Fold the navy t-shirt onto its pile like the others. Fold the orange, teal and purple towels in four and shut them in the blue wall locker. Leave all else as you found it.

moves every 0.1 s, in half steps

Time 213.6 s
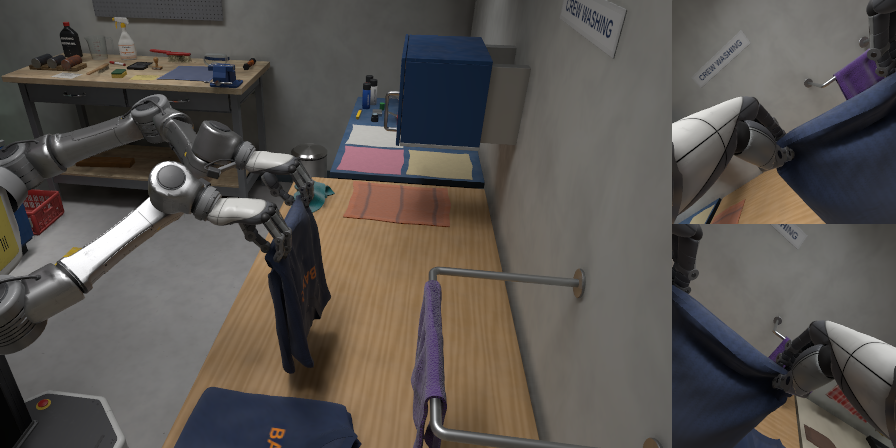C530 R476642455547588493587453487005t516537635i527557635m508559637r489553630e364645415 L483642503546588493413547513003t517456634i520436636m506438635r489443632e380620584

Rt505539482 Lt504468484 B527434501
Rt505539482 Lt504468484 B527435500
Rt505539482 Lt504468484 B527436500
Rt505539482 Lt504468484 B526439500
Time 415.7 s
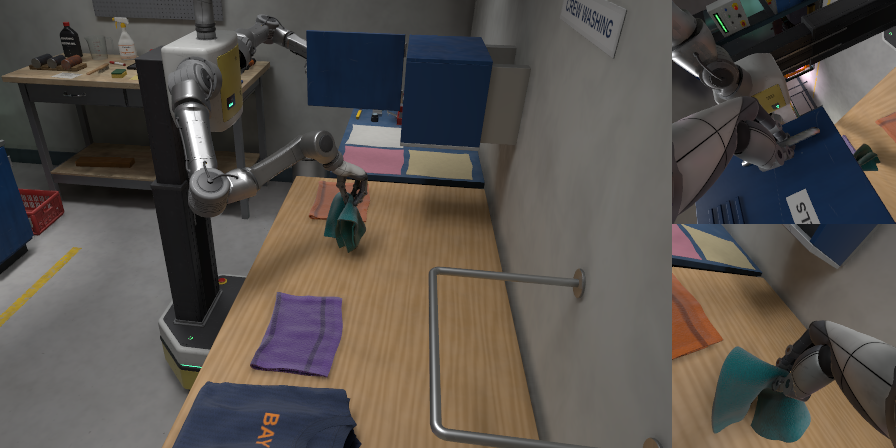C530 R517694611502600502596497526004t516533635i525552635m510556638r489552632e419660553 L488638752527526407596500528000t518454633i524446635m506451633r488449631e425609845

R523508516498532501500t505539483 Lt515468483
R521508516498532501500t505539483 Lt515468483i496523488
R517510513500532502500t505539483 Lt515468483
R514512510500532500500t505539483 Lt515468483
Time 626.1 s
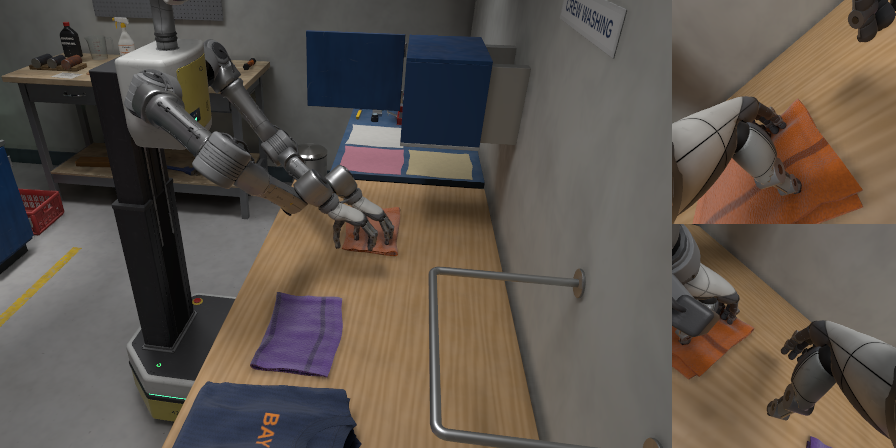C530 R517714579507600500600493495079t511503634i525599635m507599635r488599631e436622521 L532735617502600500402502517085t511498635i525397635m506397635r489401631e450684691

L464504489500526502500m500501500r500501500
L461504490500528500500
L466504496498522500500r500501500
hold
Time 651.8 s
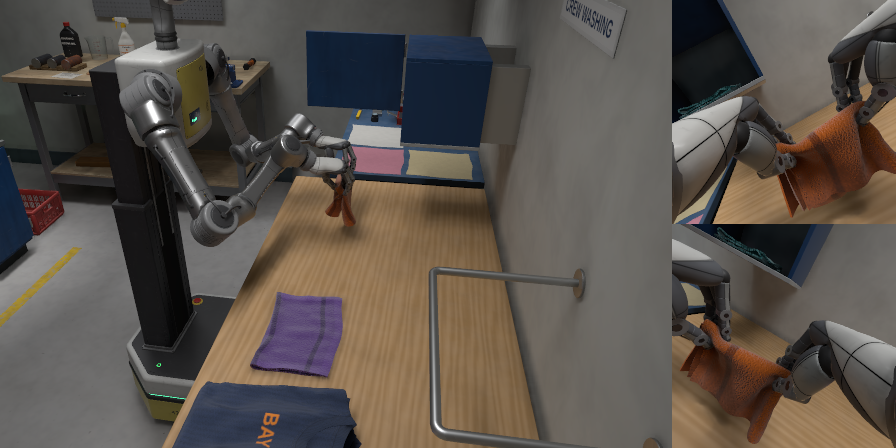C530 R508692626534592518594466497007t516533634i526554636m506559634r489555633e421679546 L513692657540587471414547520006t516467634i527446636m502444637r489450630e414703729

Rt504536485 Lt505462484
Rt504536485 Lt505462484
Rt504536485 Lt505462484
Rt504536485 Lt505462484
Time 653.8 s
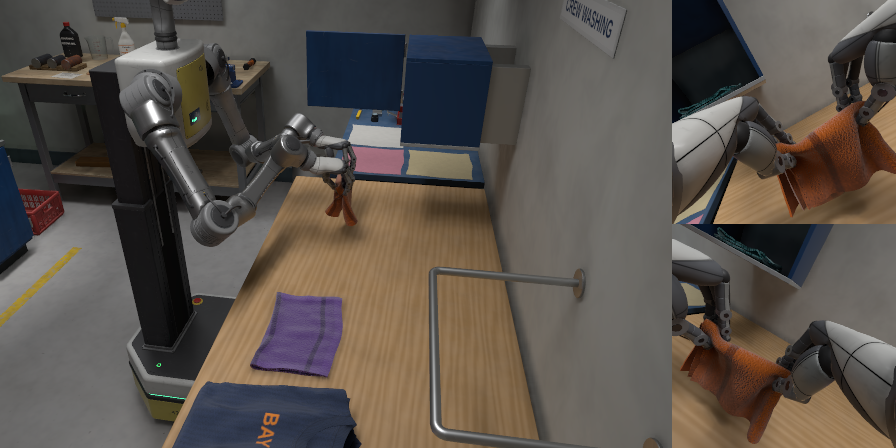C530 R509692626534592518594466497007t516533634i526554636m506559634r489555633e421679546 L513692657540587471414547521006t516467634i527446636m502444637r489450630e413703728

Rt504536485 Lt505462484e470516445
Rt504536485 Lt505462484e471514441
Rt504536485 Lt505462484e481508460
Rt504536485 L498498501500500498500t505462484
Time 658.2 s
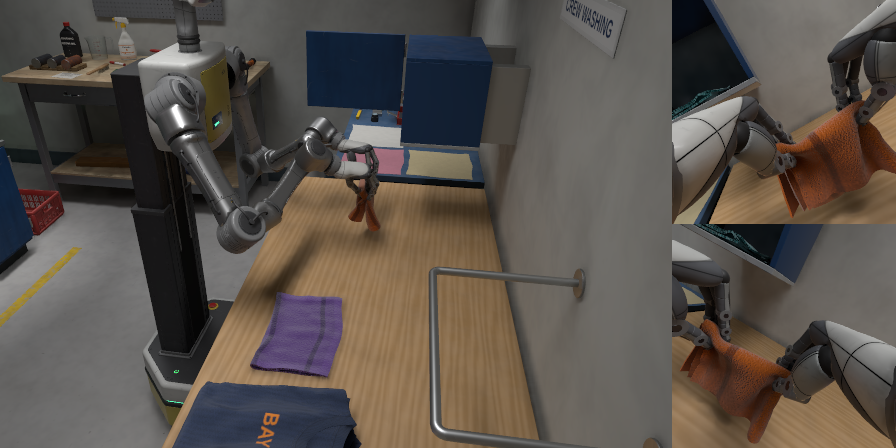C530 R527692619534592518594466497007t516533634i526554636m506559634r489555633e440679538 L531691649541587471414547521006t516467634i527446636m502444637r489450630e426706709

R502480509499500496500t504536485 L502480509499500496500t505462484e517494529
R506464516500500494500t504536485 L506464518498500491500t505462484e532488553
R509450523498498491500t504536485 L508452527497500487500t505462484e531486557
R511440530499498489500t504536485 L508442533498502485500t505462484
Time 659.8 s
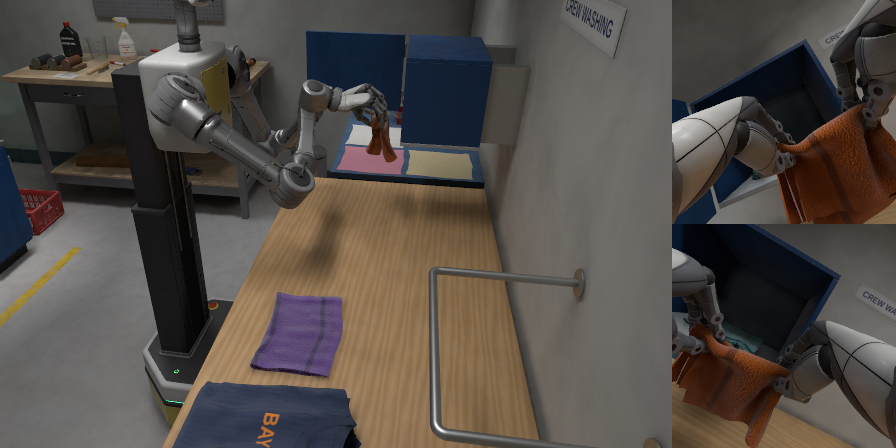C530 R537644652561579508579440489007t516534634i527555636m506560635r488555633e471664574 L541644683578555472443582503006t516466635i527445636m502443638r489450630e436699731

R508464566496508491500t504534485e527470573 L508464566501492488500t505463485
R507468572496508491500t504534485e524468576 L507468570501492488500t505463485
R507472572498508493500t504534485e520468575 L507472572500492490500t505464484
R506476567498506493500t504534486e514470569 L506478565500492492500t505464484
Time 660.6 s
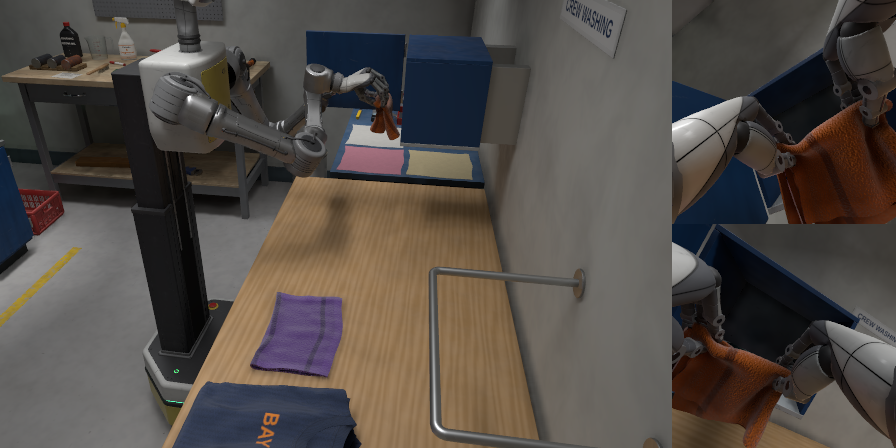C530 R541636676567574500573434485007t516535634i527556636m506561635r488555633e478652600 L545636707586547479452588499005t516466635i527445636m502443638r489450630e433695744

Rt504534486 Lt504464485
R497500495t504534486 L497498497t504464485
Rt504534486 Lt504464485
Rt504534486 Lt504464485
Rt504534486 Lt504464485
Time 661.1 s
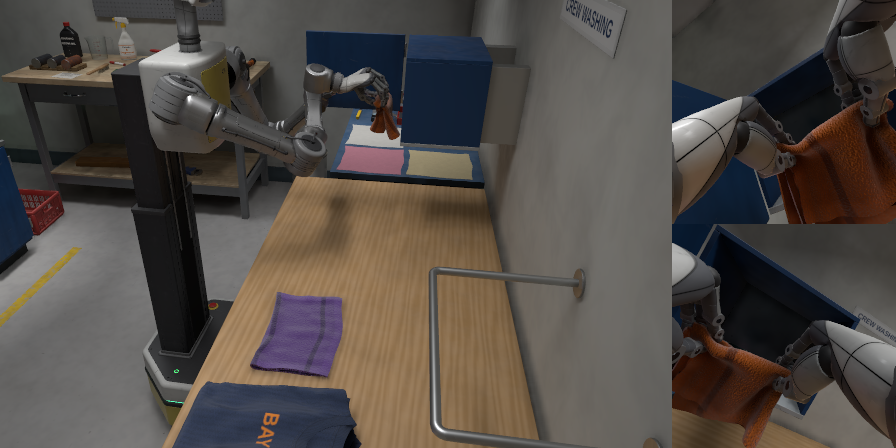C530 R541636676567574501573434485007t516535634i527556636m506561635r488555633e479652600 L545636707586547479452588499005t516466635i527445636m502443638r489450630e432695744

Rt504534486 Lt504464485
Rt504534486 Lt504464485
Rt504534486 Lt504464485e503512472
Rt504534486 Lt504464485e504524443
Rt504534486 Lt504464485e508526428
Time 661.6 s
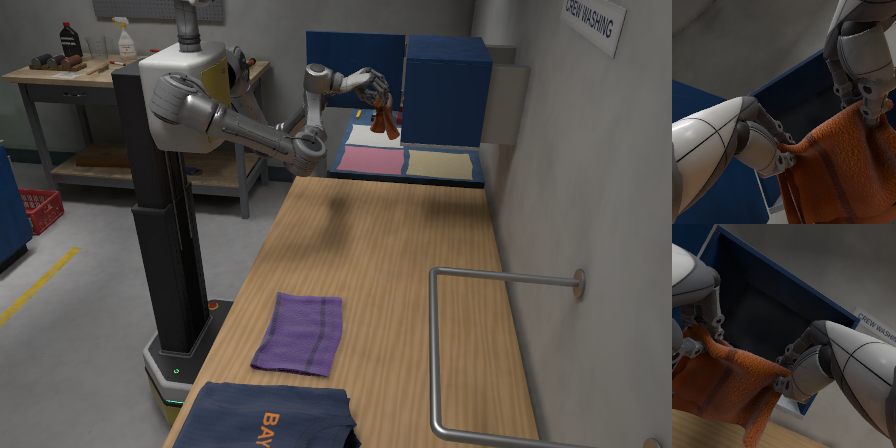C530 R541636676567574501573434485007t516535634i527556636m506561635r488555633e479652600 L545636707586547479452588499005t516466635i527445636m502443638r489450630e433697739

Rt504534486 Lt504464485e509524424
Rt504534486 Lt504464485e509516438
Rt504534486 Lt504464485
Rt504534486 Lt504464485
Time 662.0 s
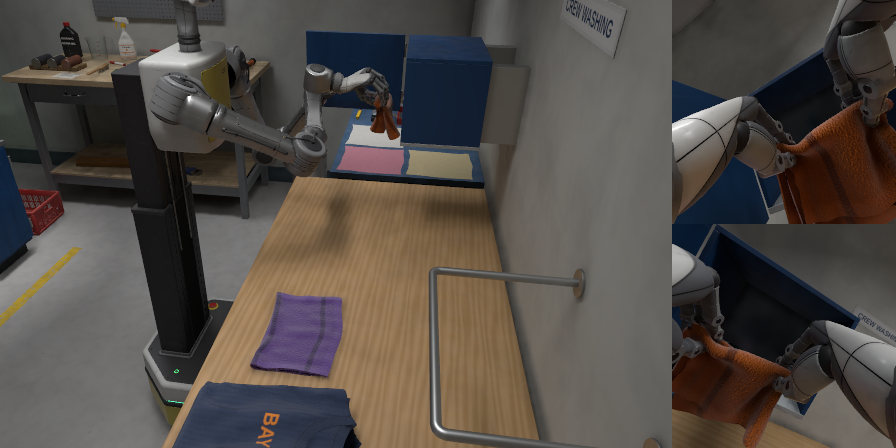C530 R541636676567574501573434485007t516535634i527556636m506561635r488555633e478652600 L545636707586547479452588499005t516466635i527445636m502443638r489450630e434701728

Rt504534486 Lt504464485
Rt504534486 Lt504464485
Rt504534486 Lt504464485
Rt504534486 Lt504464485
R501500494t504534486 L501496496t504464485
R508500494t504534486e508486492 L507496496t504464485
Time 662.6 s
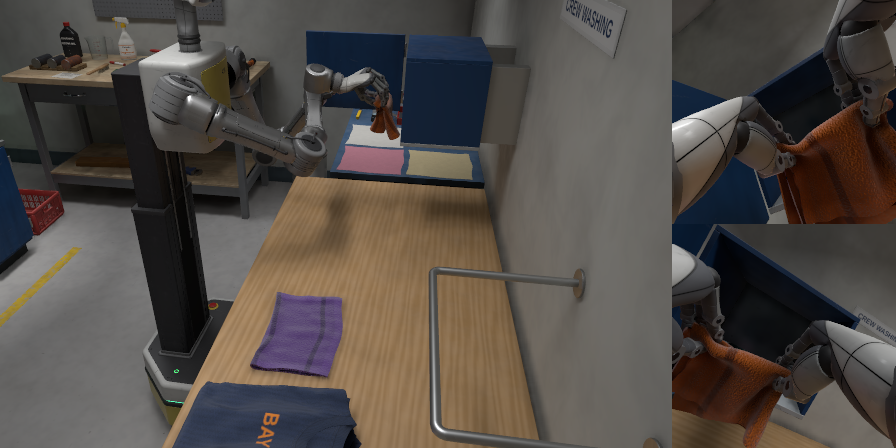C530 R541636676567574501573434485007t516535634i527556636m506561635r488555633e478652600 L545636707586547479452588499005t516466635i527445636m502443638r489450630e434701727

R518498492t504534486e516472485 L518498494t504464485
R529498491t504534486e517470484 L529498493t504464485
R540498487500500502500t504534486 L539496491502500500500t504464485
R547496487t504534486 L546492489501500502500t504464485
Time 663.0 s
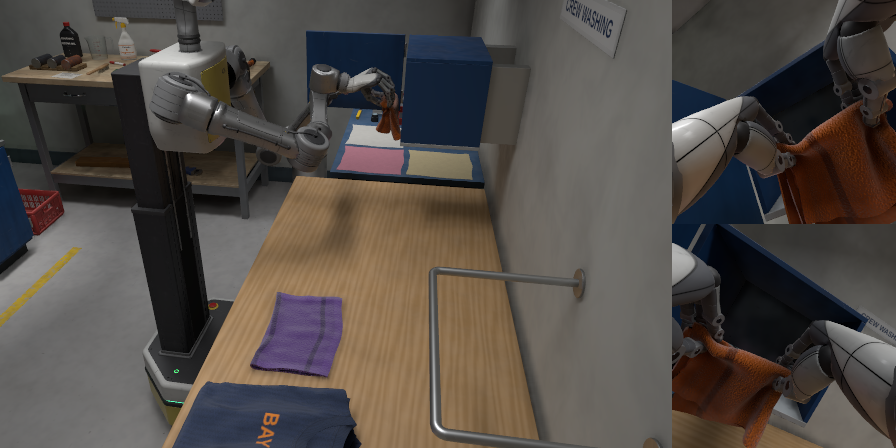C530 R547636675567574500574434485007t516535634i527556636m506561635r488555633e481646597 L551636706586547479452587500005t516466635i527445636m502443638r489450630e439699727

R550492488500500502500t504534486 L550492490t504464485
R550490488501500502500t504534486 L550490490500500502500t504464485
R551486486501500502500t504534486e512474495 L550484490501500502500t504464485
R551484486t504534486 L548480489501500502500t504464485
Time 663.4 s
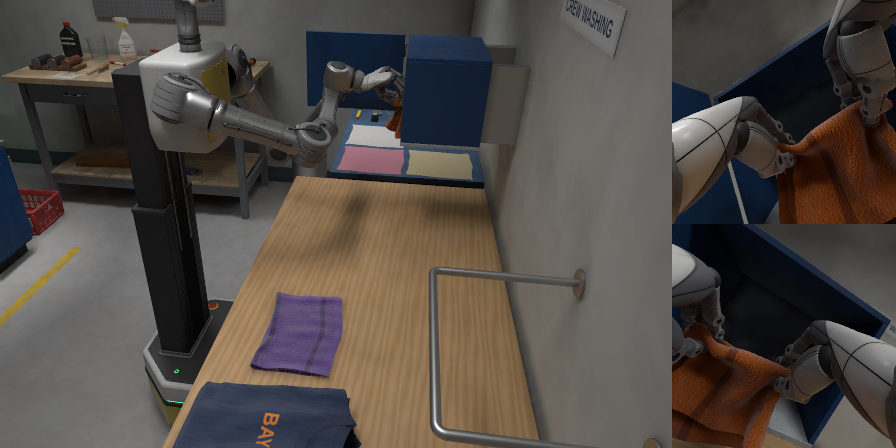C530 R558634674565576501575436485007t516534634i527556636m506561635r488555633e483642597 L563635705584549479450586500005t516466635i527445636m502443638r489450630e449696725

R551482486500500502500t504534486 L548480489501500502500t504464485
R549484485501500502500t504534486 L548482489501500502500t504464485
R549488485501500504500t504534486 L550488490501500504500t504464485
R551496486501498504500t504534485 L550494488501500504500t504464485
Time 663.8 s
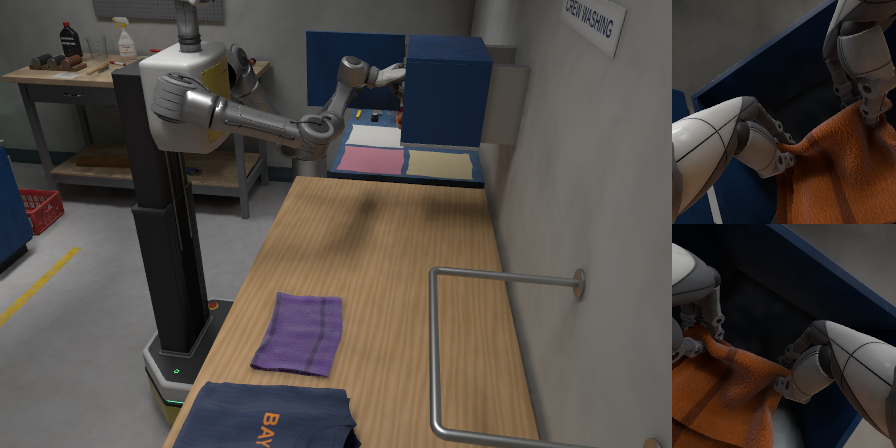C530 R569631672563578501577438485007t516534634i527556636m506561635r488555633e485637598 L574632703583552479447585500005t516466635i527445636m502443638r489450630e460690725

R549502487501498504500t504534485 L548498489501500504500t504464485
R543504486501500504500t504534485e505480505 L542500490503500505500t505463485
R532504489501500504500t504534485 L531502491503500505500t505463485
R521502491t504534486 L518502492t505463484
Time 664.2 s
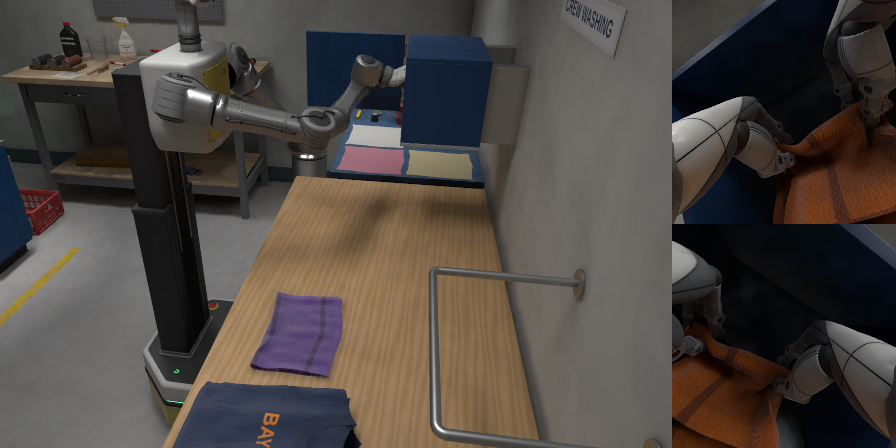C530 R579632671560580502580441485007t516534634i527555636m506561635r488555632e486633599 L583633701581555479444583502005t516466635i527446636m502443638r489450630e466686723

R510500492t504535486 L507500496t505463484
Rt504535485 L501496496500500500500t505463484
Rt504535485 Lt505463484
R498500493t504535485 Lt505463484
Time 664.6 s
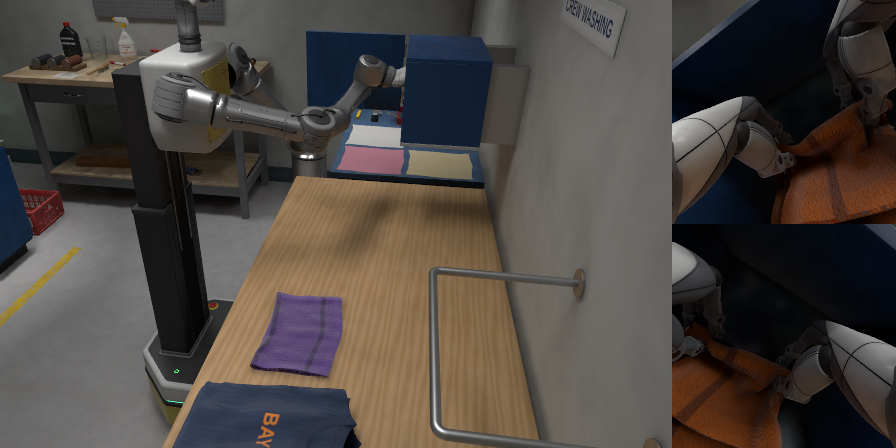C530 R580633671560580502580441485007t516534634i527555636m506561635r488555632e486633600 L585633701581556479443582501005t516466635i527446636m502443638r489450630e467685723

Rt504535485 Lt505463484
Rt504535485 Lt505463484
R504500493t504535485 L501500496t505463484
R510502492500500502500t504535485 L508502494501500502500t505463484
R519506490501500504500t504535485 L520506493501500504500t505463484
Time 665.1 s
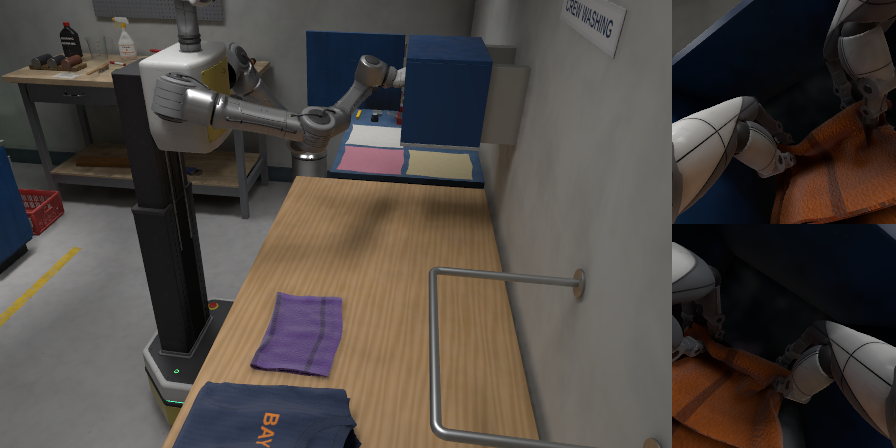C530 R581633670559581502580442485007t516534634i527555636m506561635r488555632e486633600 L586633701580556479443582502005t516466635i527446636m502443638r489450630e468685723

R530512489500500506500t504535485 L531510491500500506500t505463484
R538518487500500508500t504535485 L537514491502502507500t505463484
R538518487500500506500t504535485 L537516491502502507500t505463484
R535518490501500504500t504535486e502478517 L535518492501500504500t505463484
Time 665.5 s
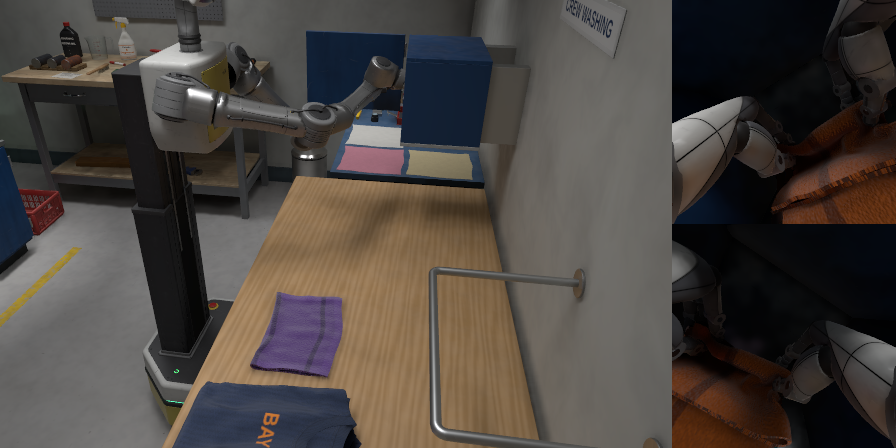C530 R589636669555584502583446485007t516534634i527555636m506560635r488555632e486630603 L593637700577560479439579503005t516466635i527446636m502443638r489450630e472681722

R533522490501500504500t504535486r501493497e503472513 L533520492501500504500t505463484
R528520486501500504500t504535486e503474511 L527518492t505463484
R519514488t504535485e501482511 L518512492501500502500t505463484
R511506490t504535485e500488508 L510506494t505463484
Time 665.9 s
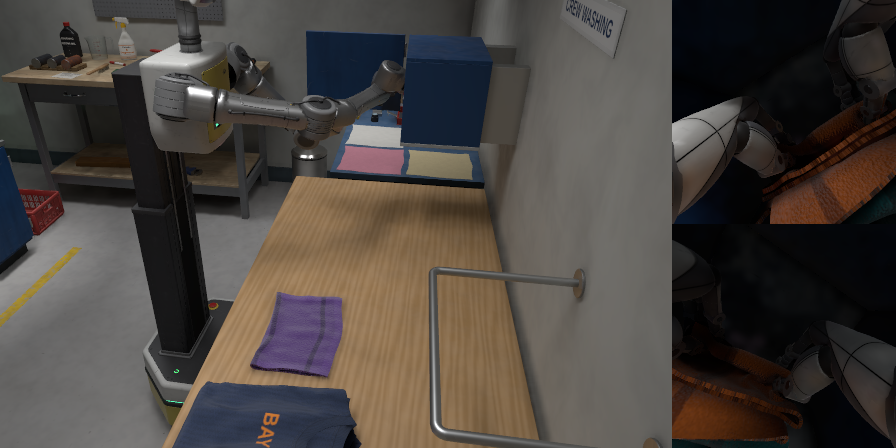C530 R595641668552585503584448485007t516534634i527555636m506560635r489555632e487625605 L600641699576562479437578503005t516466635i527446636m502444638r489450630e475680721

Rt504535485 Lt505463484
Rt504535485 L497498495502500500500t505463484
Rt504535485 Lt505463484
Rt504535485 Lt505463484
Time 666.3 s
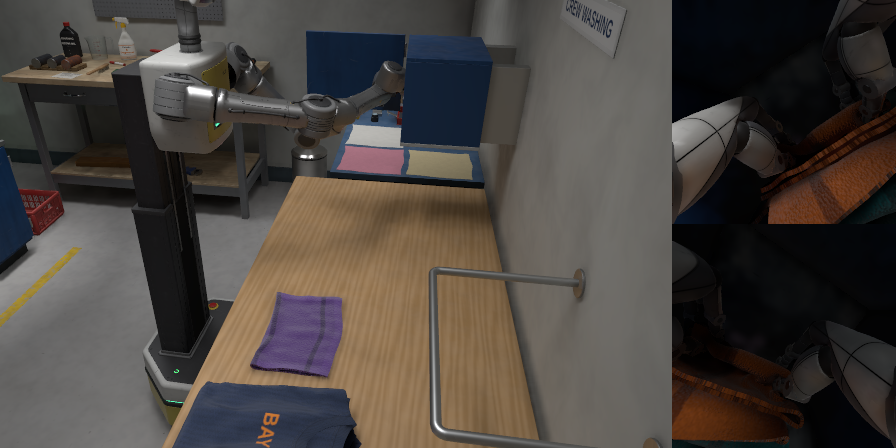C530 R596641668553585503584448485007t516534634i527555636m506560635r489555632e487624605 L600641699575563479437577503005t516466635i527446636m502444638r489450630e475679721

Rt504535485 Lt505463484
Rt504535485 Lt505463484
R493500494t504535485 L494498499t505463484
R487500495t504535485 L488498499t505463484
R483502496t504535485 L484500498t505463484
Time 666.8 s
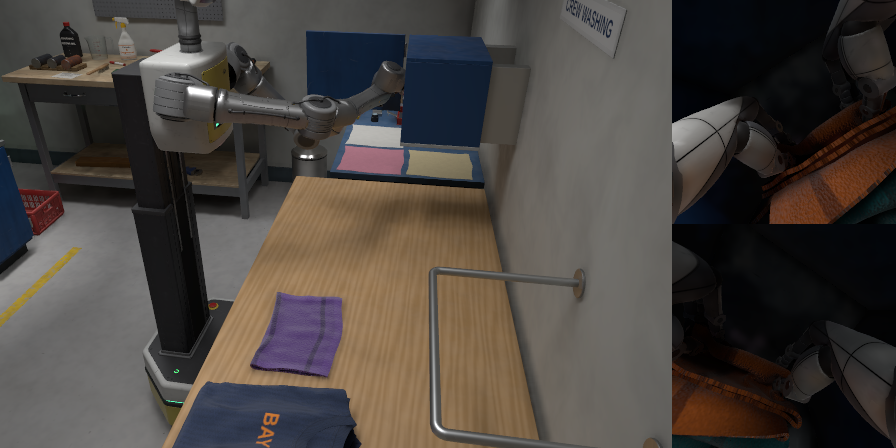C530 R595641668553585503584448485007t516534634i527555636m506560635r489555632e487625605 L599641699575562479437577503005t516466635i527446636m502444638r489450630e475680721

R483502496t504535485 L482500498t505463484
R487500495t504535485 L484500498t505463484
R491500494t504535485 Lt505463484
Rt504535485 Lt505463484
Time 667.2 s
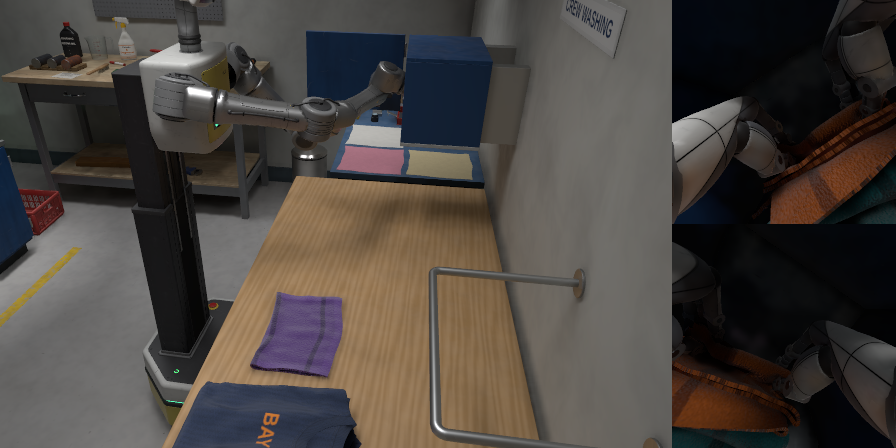C530 R593641669553585503584448485007t516534634i527555636m506560635r489555632e487626603 L597642699575562479437577503005t516466635i527446636m502443638r489450630e473681721

Rt504535485 Lt505463484
Rt504535485 Lt505463484
Rt504535485 Lt505463484
Rt504535485 Lt505463484
Rt504533486i493479490m500492496r500495497 L497496497t504465485i493519491m504514492r500500499
R500498494500500498500t502520493i496493496m500500498r500504499 L499494498500500498500t502479493i497506497m504504496r500496500
R501496494t499500499i499511500m500511500r500518501 L501492496499500496500t500499498i499488500m503488498r500484502
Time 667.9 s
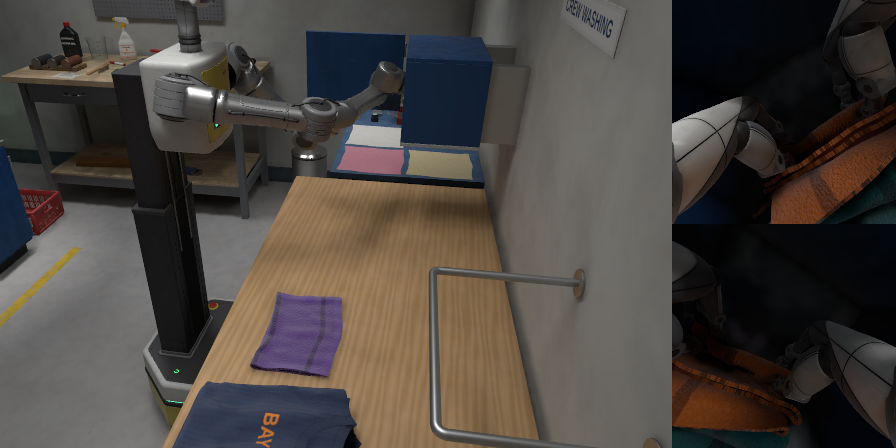C530 R593641669553585503584448485008t516534634i526557636m506561635r489556632e487626603 L597641700576562479437578503006t516466635i527445636m507441638r488448630e473681721

R502496492499500496500t498491500i500518500m500514500r500519499 L501492496499500496500t499509500i499480500m500484498r500480502
R502494492499502496500t498488501i499518499m500513501r500516499 L499492496499500496500t498512500i498481500m500486498r501483500
R501494494499502496500t498488501i498515498r500509499 L500492494500500494500t498512500i498484498m500489498r500490499
R500494498500500494500t499494500i499505499m500503500r500504500 L499492496t499505500i499495499m500496499r500493500
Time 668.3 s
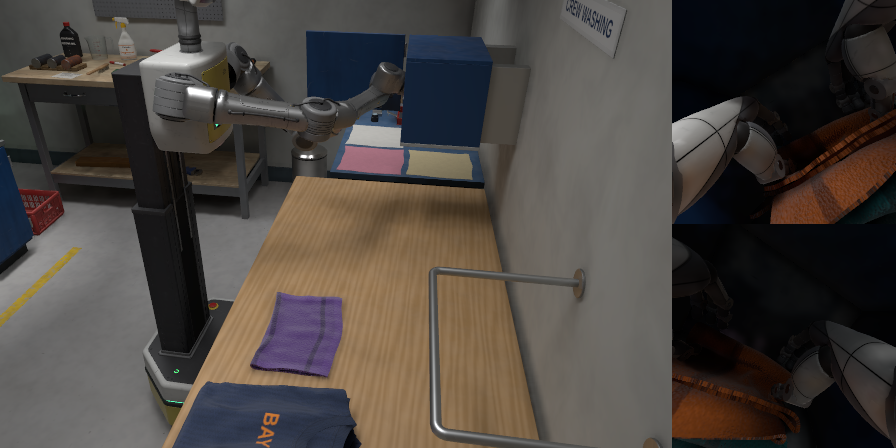C530 R594640668555583502582446485036t514525634i525577636m506577636r489577631e487626603 L598640699578559479440580502035t514475634i525423636m507424635r489427631e473681720

R500494498i500499500r500501500 L499492498501500496500t500501500
R499494496501500496500m500499500 L499492498499498496500i500502501
R499492496500500494500 L501492496499498496500
R501494496t500501500 L501490496500500494500i500501500
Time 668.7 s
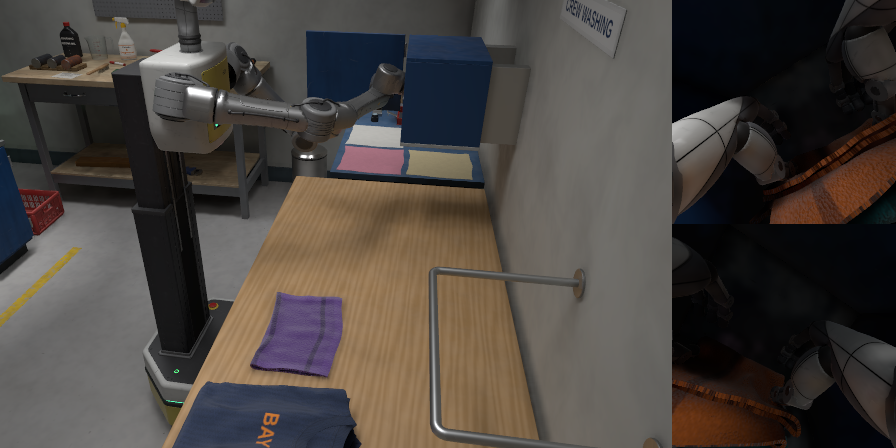C530 R595639668559581502580442485038t514523634i525577636m506577635r489578632e487626603 L599639699580557479442582501037t514476634i525423636m507423635r489423631e473682719

R501494496499502496500t500502500 L499490498500500494500
R499492498500502494500 L498492500499500496500
L498492500499500496500
R497496497501500496500 L499494498499500496500
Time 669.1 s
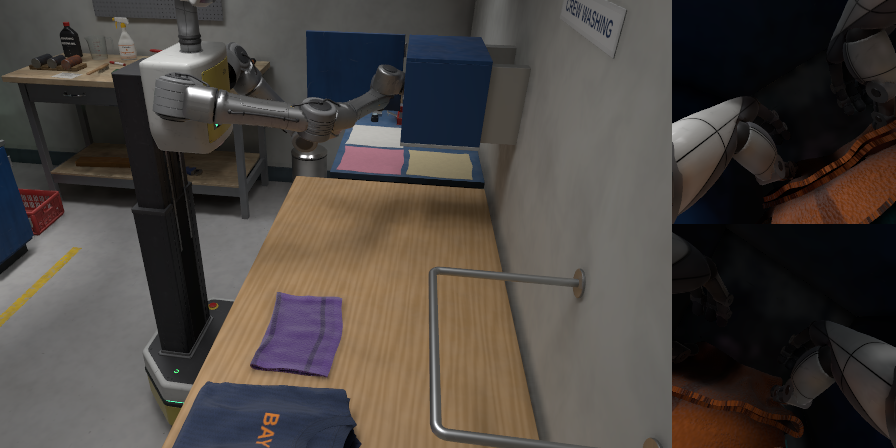C530 R596638668561579501578440485036t514524634i525577636m506577635r489578632e487627603 L599637699582554479445584501037t514476634i525423635m507423635r489423631e473682718

hold
L497496497
hold
hold
hold
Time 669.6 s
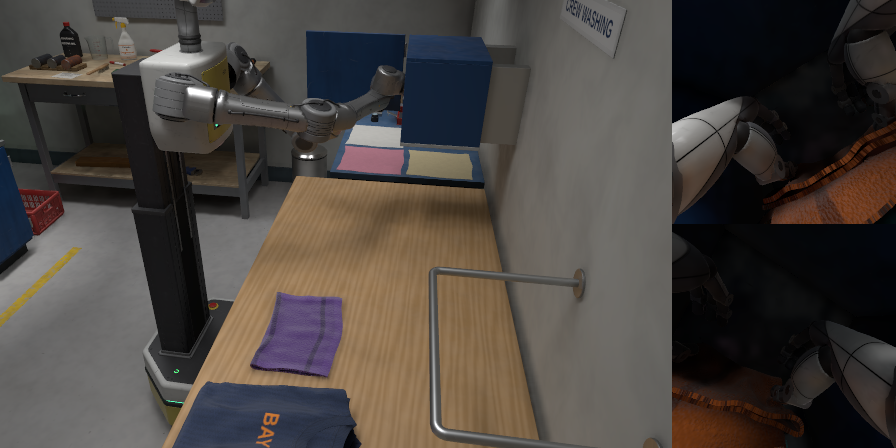C530 R596638668562578501578439485036t514524634i525577636m506577635r489578632e487627603 L599637699582553479446584501037t514476634i525423635m507423635r489423631e473682718

R497496497
R495496495 L497496495
R496496493 L496496493
hold
hold
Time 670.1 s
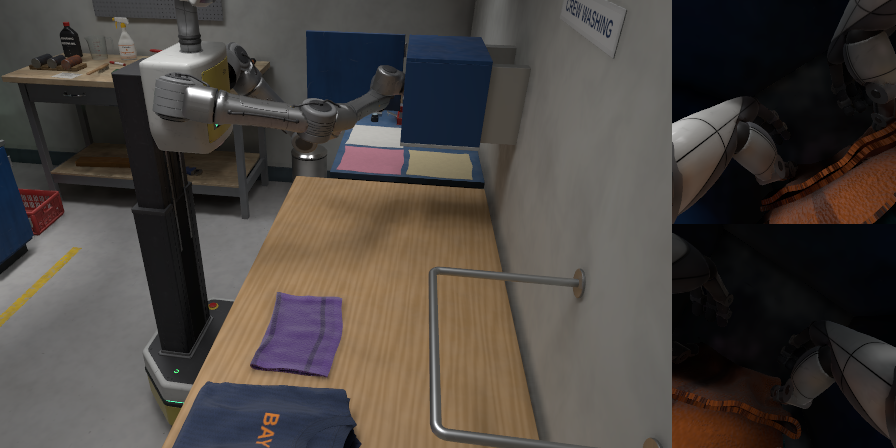C530 R596638667562578501578439485036t514524634i525577636m506577635r489578632e487627602 L599637699582553479446584501037t514476634i525423635m507423635r489423631e473682717

hold
R492490500 L496490499
R485480500 L492484498
R477468500 L482472498
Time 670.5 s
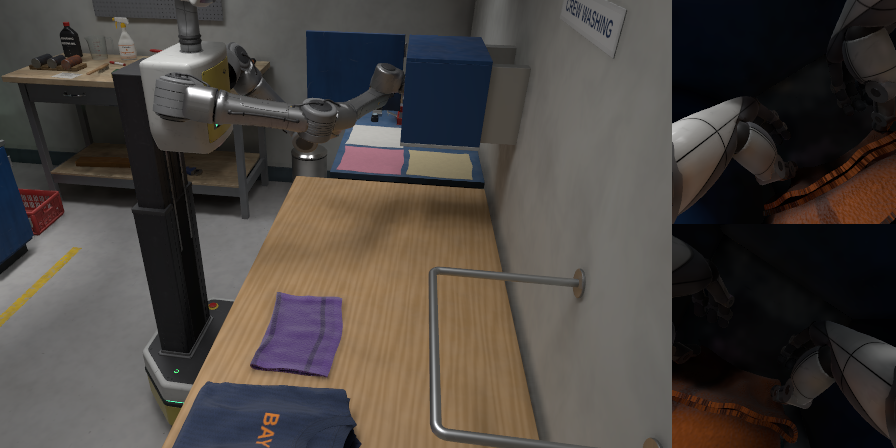C530 R594636667562578501578439485036t514524634i525577636m506577635r489578632e487626602 L598635699582553479446584501037t514476634i525423635m507423635r489423631e473682718

R467462500 L471468499
R450468502 L454470501500500498500
R435478502499500498500e502504474 L440478501
R427484502 L427484502500500498500
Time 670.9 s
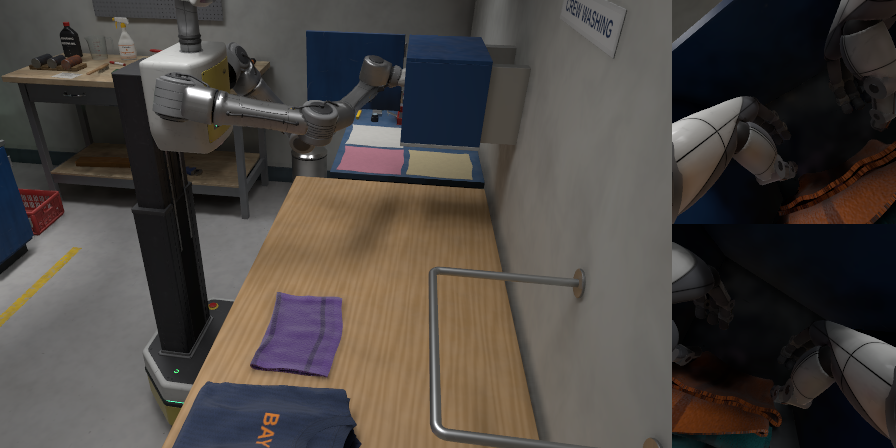C530 R584629668563577501577438485036t514524634i525577636m506577635r489578632e488626597 L588630699583552479447585501037t514476634i525423635m507423635r489423631e471684720

R423488501 L421486501500500498500
R421492501500500500500 L421490501
R424492499e498516483 L424492499
R426492500e498512485 L426492500500500500500
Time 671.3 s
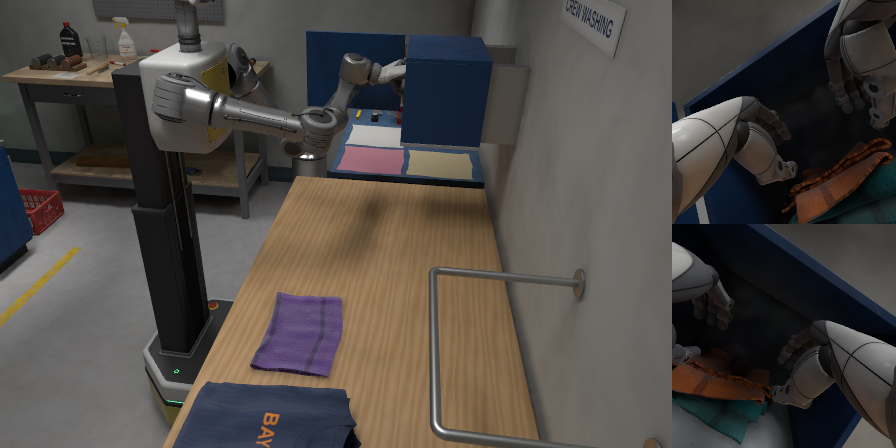C530 R568628669564577501576437485036t514524634i525577636m506577635r489578632e487630592 L572628700583551479448585501037t514476634i525423635m507423635r489423631e462689722

R425494502e498512493 L428492500
R432494499 L434492500
R442496500 L442494500
R457496499 L457496498
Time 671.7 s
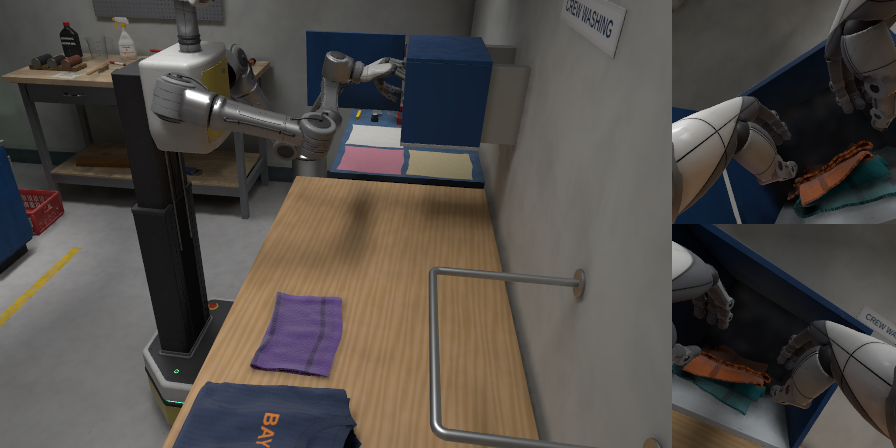C530 R554627669564577501576437485036t514524634i525577636m506577635r489578632e487633590 L559627700583551479448585500037t514476634i525423635m507423635r489423631e455693724

R473500499 L474498498
R488500499 L488498497
hold
hold
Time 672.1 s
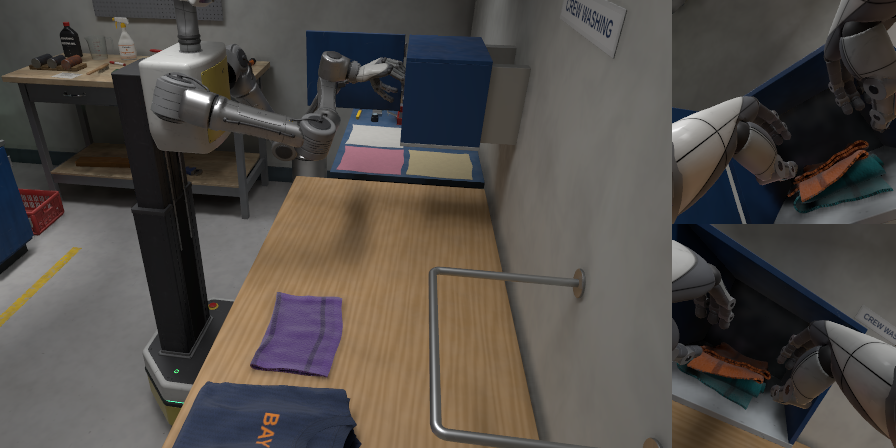C530 R553627669563577501577438485036t514524634i525577636m506577635r489578632e486634590 L557627700583551479448585501037t514476634i525423635m507423635r489423631e454694725

hold
R499500496 L498498500
R506506493500502498500 L500502500500500498500
R517514488499502498500 L504506499499500496500
R527520484499502498500 L509508498
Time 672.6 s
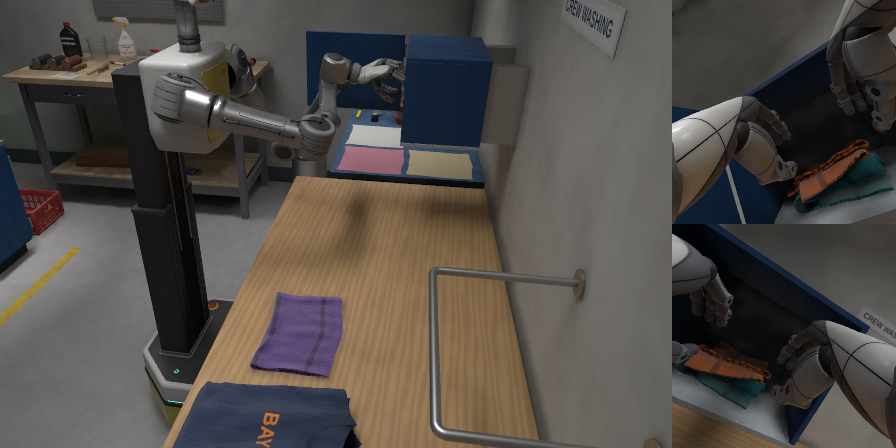C530 R555629668564577500576437485036t514524634i525577636m506577635r489578632e486635590 L558628701584550479449586500037t514476634i525423635m507423635r489423631e453694724

R534526480499502496500e500504485 L513510499499500496500
R538528481499502496500 L516512500500500494500
R541528484499502496500 L517512498500500494500
R543528486499502496500 L517514498500500494500
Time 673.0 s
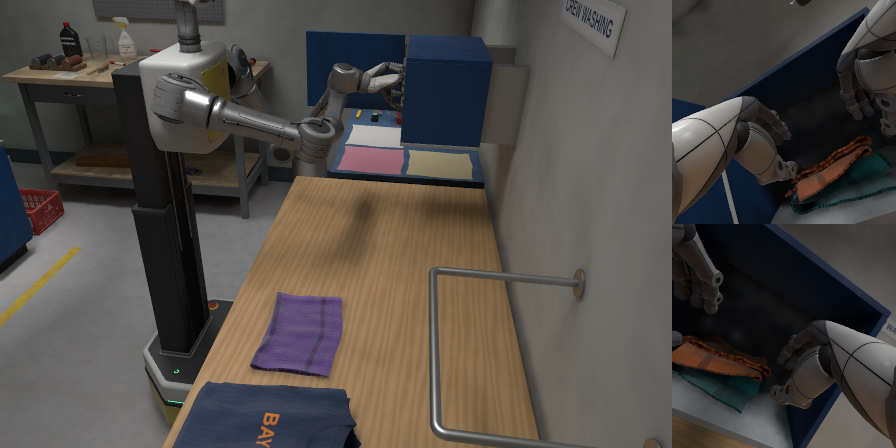C530 R563635665566575498574435484036t514524634i525577636m506577635r489578632e486636588 L562631701586547479452588500037t514476634i525423635m507423635r489423631e451695723

R545528486 L517514498499500496500
R544526488499500498500e500500502 L519514497
R546524491e500496506 L522512495
R548520491e501494511 L522510495
